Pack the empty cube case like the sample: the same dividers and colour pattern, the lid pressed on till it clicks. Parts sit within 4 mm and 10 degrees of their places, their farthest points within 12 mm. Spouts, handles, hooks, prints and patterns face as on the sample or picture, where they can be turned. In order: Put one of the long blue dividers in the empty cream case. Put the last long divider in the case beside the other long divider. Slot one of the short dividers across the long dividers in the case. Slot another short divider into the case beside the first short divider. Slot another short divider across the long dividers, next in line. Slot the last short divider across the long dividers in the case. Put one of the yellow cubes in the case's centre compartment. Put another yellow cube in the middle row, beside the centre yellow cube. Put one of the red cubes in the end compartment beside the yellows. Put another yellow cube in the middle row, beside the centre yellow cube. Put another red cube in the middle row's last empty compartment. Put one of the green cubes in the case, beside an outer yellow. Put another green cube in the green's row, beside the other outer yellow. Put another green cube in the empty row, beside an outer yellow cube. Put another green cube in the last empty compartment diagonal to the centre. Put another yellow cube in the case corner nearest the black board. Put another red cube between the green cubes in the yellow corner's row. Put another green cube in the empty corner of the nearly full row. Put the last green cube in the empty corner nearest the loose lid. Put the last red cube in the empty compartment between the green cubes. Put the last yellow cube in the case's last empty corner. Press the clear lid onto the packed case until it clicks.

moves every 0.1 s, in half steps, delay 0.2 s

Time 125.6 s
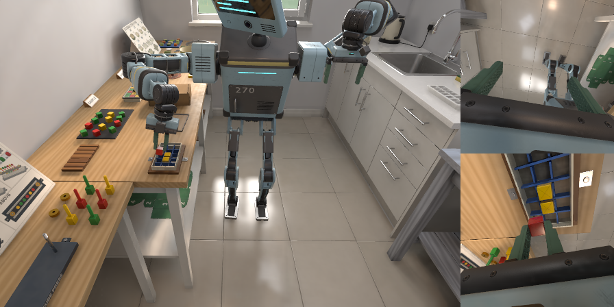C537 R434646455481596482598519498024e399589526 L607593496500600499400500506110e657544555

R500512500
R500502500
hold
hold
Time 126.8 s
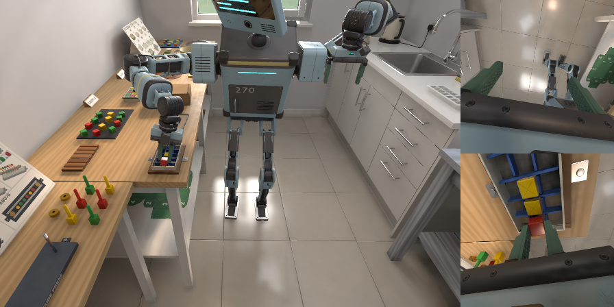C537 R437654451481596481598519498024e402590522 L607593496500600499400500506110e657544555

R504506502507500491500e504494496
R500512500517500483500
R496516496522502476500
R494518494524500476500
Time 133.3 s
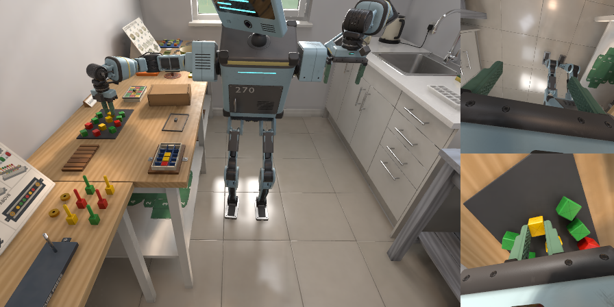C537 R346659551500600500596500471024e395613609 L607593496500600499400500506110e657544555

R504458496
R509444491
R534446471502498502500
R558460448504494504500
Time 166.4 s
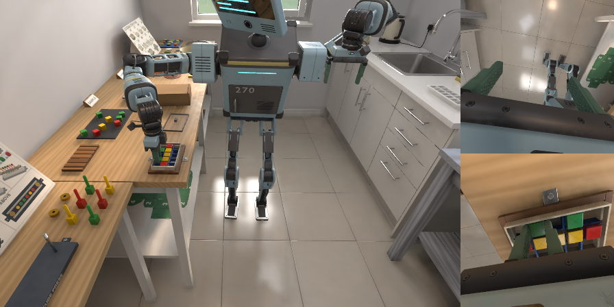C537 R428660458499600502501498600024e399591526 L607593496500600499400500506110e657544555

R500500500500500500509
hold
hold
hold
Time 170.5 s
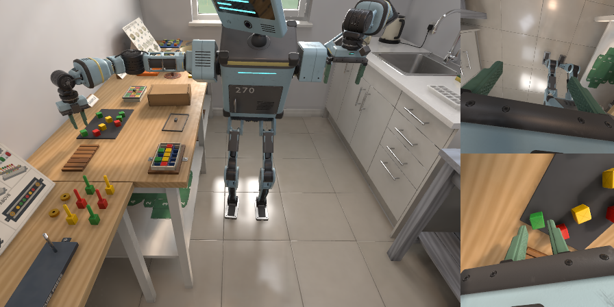C537 R331653508500600500573500569033e386596561 L607593496500600499400500506110e657544555

hold
R500512500
R502522498
R502528498
R502526498500500500497
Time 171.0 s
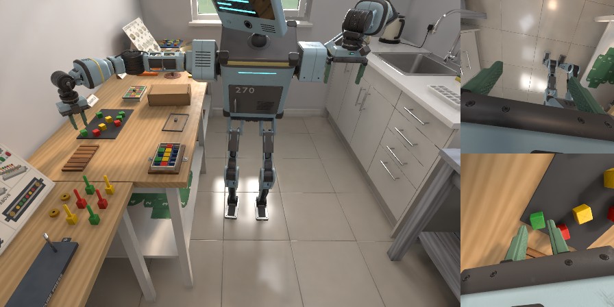C537 R331655508500600500573500569033e386596561 L607593496500600499400500506110e657544555

R500520500
R500512500500500500497
hold
R500500500500500500497
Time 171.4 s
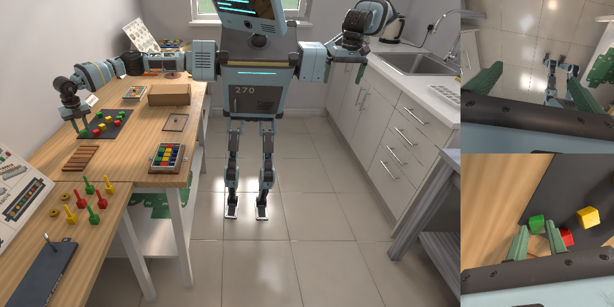C537 R331660507500600500573500569027e386597560 L607593496500600499400500506110e657544555

hold
R500500498500500500497
hold
R500498500
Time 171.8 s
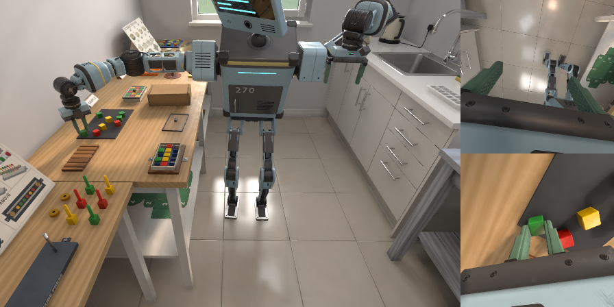C537 R331660507500600500573500569025e386597560 L607593496500600499400500506110e657544555

R500488502
R502476500
R506456498
R516440495500498500500
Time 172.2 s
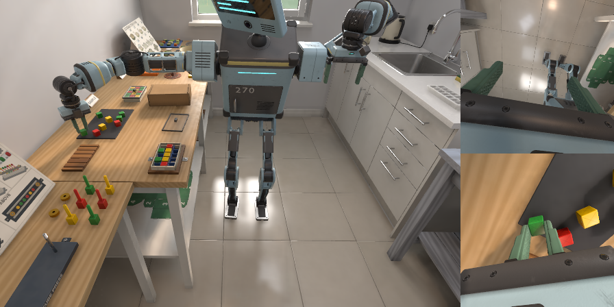C537 R331658507500600500573500569024e386597560 L607593496500600499400500506110e657545555

R549444484502490500500
R582460474506482498500
R598478469506480498500
R604492466506478500500
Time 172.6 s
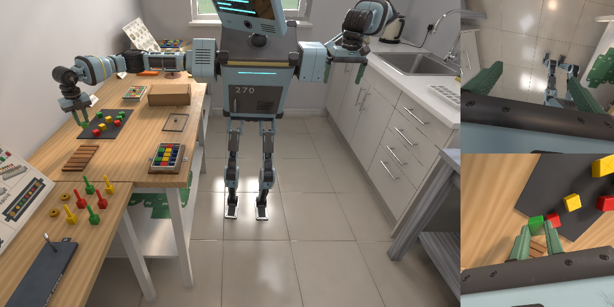C537 R339647505500600501569499572024e385596564 L607593496500600499400500506110e657544555

R606500466506478498500
R608502464506478498500
R608502464506478498500
R608502464506478496500
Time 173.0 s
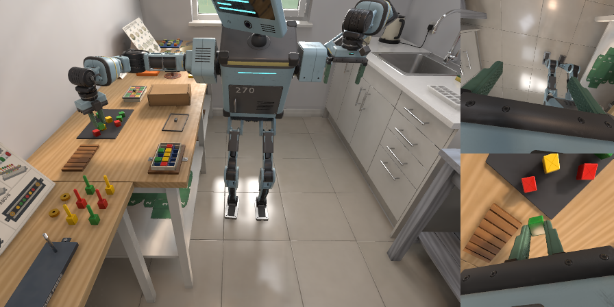C537 R361645498500600505556496582024e385598567 L607593496500600499400500506110e657544555

R608502464506478496500
R606502466506478496500e503480460
R606502466506478496500e507482455
R606502464506478496500e510478449
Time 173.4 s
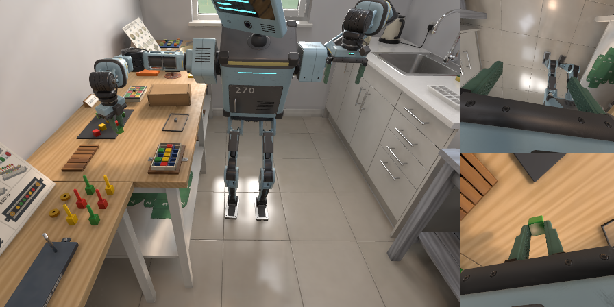C537 R385645490500600509541492591024e386594562 L607593496500600499400500506110e657544555

R608500464506478496500e516474439
R608500464506478496500
R606500464506478496500
R606500464506478496500
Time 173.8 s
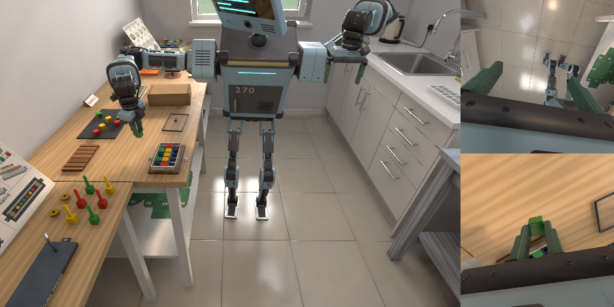C537 R408645483500599514526486596024e388589551 L607593496500600499400500506110e657544555

R606504466504480496500
R604508468504480496500e539486427
R588514472504482496500
R569522477504486496500
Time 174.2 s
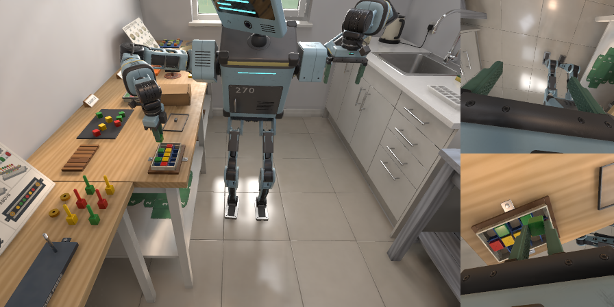C537 R431645476500598518509482598024e395582535 L607593496500600499400500506110e657545555

R539524487
R512522495500498498500
R500514500
hold
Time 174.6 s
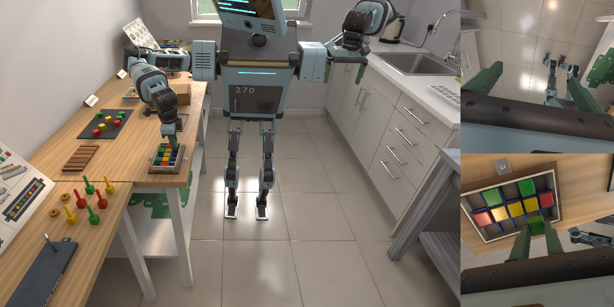C537 R443650472500598520501480598024e402582524 L607593496500600499400500506110e657544555

hold
hold
R500506500500500502500
R500512500502500504500
R500514502
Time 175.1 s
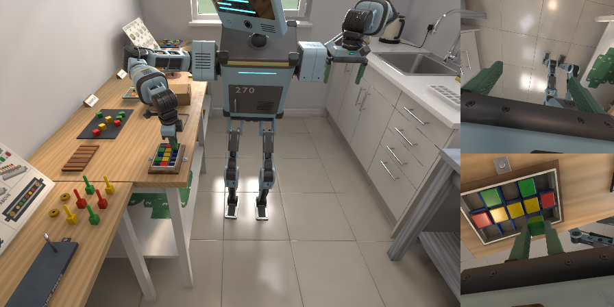C537 R443651472501598520501480598024e402582524 L607593496500600499400500506110e657544555

R500514502
R504512502
R506510502
R504508502
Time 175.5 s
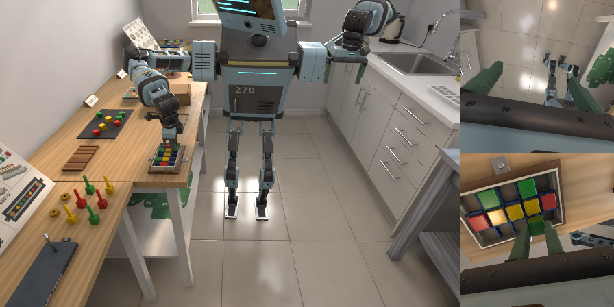C537 R443654472499598521501479598024e403583522 L607593496500600499400500506110e657544555

R500506500
R500504496
R500504494498500500500
R500508496490500501500
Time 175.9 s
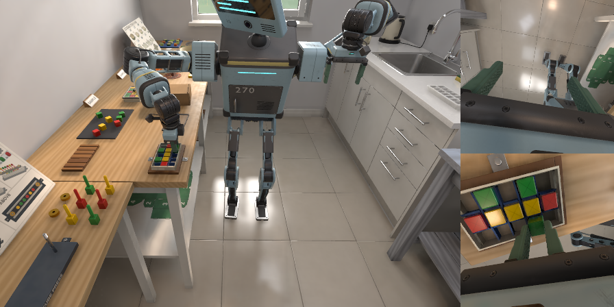C537 R444655472499598521501479598024e403583522 L607593496500600499400500506110e657544555

R498510502482500501500
R496512506478500500500e473512536
R496514506478500500500
R498514504484500501500
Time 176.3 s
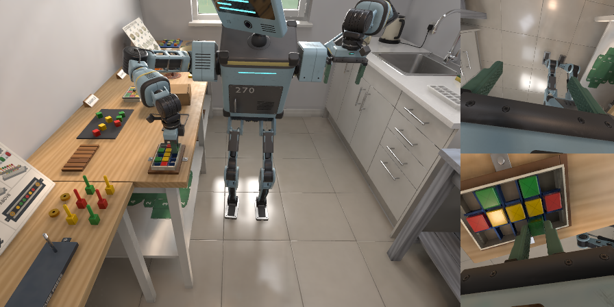C537 R444657472499599512501488599024e401584524 L607593496500600499400500506110e657544555

R500508502490500501500
R500504500
hold
hold
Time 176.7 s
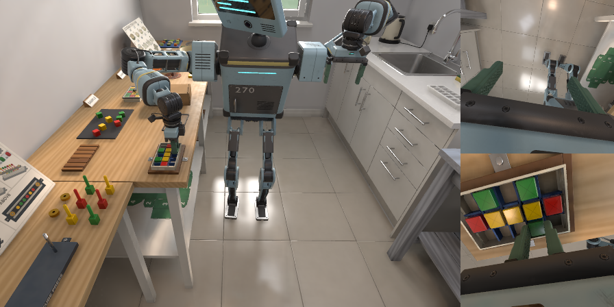C537 R444659473499600501501499600024e398586529 L607593496500600499400500506110e657544555

hold
R500502502500500500510
hold
hold
hold
